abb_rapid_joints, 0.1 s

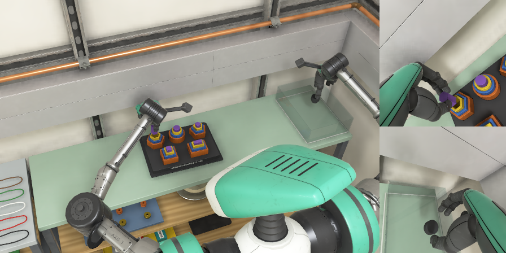R joints 106 72 -72 88 61 -83 48, 608 -484 946, 0 0 -100, 81 -58 0, 46, tips 15 17 125, 23 77 125, 6 78 125, -10 40 66, -21 39 59. L joints 101 36 -70 92 56 -77 44, 665 101 930, 9 0 -100, -98 16 -9, 13, tips 15 -32 124, 24 -58 125, 6 -62 125, -10 -43 56, -22 -41 51. Torso joints 132. Base. Camera -303 346 1975, 64 -24 -73, -36 -93 0
T_ROB_R: MoveAbsJ [105.6,72.4,-71.8,88.2,60.8,-83.2,48.4], vmax, fine, tool0;
T_ROB_R: g_MoveTo 46.0;
T_ROB_R: Set_thumb [14.9,16.6,124.7];
T_ROB_R: Set_index [23.4,77.4,125.4];
T_ROB_R: Set_middle [6.3,77.7,125.0];
T_ROB_R: Set_ring [-9.7,40.2,66.0];
T_ROB_R: Set_little [-20.9,39.3,59.5];
T_ROB_L: MoveAbsJ [100.6,36.2,-69.6,92.4,55.9,-77.2,44.2], vmax, fine, tool0;
T_ROB_L: g_MoveTo 12.6;
T_ROB_L: Set_thumb [15.1,-32.4,124.1];
T_ROB_L: Set_index [23.7,-58.0,125.3];
T_ROB_L: Set_middle [6.3,-62.1,125.0];
T_ROB_L: Set_ring [-9.8,-43.0,55.6];
T_ROB_L: Set_little [-21.6,-41.3,50.8];
Set_torso [131.6];
Set_base [0.0,0.0,0.0];

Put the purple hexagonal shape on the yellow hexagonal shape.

T_ROB_R: g_MoveTo 45.6;
T_ROB_R: Set_thumb [15.3,16.4,123.8];
T_ROB_R: Set_index [23.4,77.5,125.4];
T_ROB_R: Set_middle [6.3,77.0,125.8];
T_ROB_R: Set_little [-20.6,39.3,59.6];
T_ROB_L: MoveAbsJ [100.0,36.5,-69.5,92.4,56.2,-76.3,43.8], vmax, fine, tool0;
T_ROB_L: g_MoveTo 0.0;
T_ROB_L: Set_thumb [15.8,-50.9,117.9];
T_ROB_L: Set_index [21.9,-50.0,122.4];
T_ROB_L: Set_middle [6.0,-52.0,120.8];
T_ROB_L: Set_ring [-10.0,-42.4,55.8];
T_ROB_L: Set_little [-20.9,-40.5,51.7];
